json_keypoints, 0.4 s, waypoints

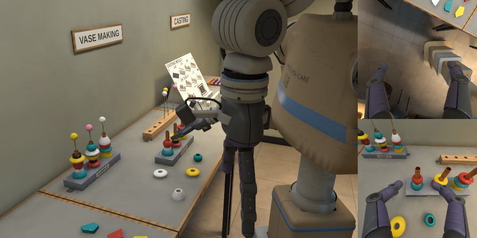R 386 -354 134, 74 -36 -57, -44 -90 0, 63, tips 0 -40 146, 0 39 146. L 324 369 370, 0 0 -100, 0 -100 0, 126, tips 0 75 146, 0 -74 147. Base. Camera 418 744 640, -3 -93 -38, -100 3 -1
{"right": {"points": [298.0, -311.3, 202.4, 404.7, -317.0, 133.7, 368.1, -391.7, 133.4], "thumb": [0.0, -40.4, 146.1], "index": [0.0, 39.5, 146.4]}, "left": {"points": [323.8, 369.2, 490.4, 323.7, 296.0, 370.4, 323.6, 442.1, 370.3], "thumb": [0.0, 74.6, 146.0], "index": [0.0, -74.1, 146.5]}, "base": [0.0, 0.0, 0.000]}

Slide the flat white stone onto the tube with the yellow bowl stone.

{"right": {"points": [364.6, -227.8, 120.7, 471.5, -223.0, 52.0, 442.0, -301.5, 51.9], "thumb": [0.0, -41.2, 146.1], "index": [0.0, 40.3, 146.4]}, "left": {"points": [324.0, 368.7, 490.4, 323.7, 295.6, 370.5, 323.5, 441.7, 370.4]}, "base": [0.0, 0.3, 0.000]}
